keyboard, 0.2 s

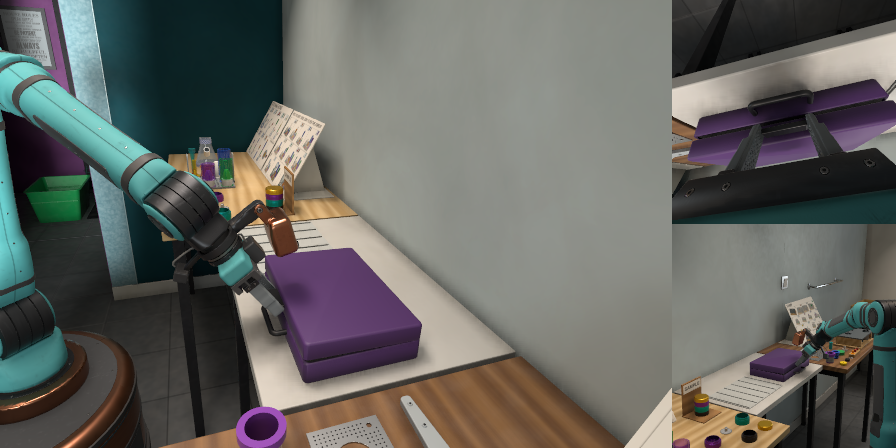R -100 387 619, 55 81 20, -34 0 94, 60. Camera 452, 1 37 93, 100 -4 0

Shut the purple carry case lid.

> f6 x10
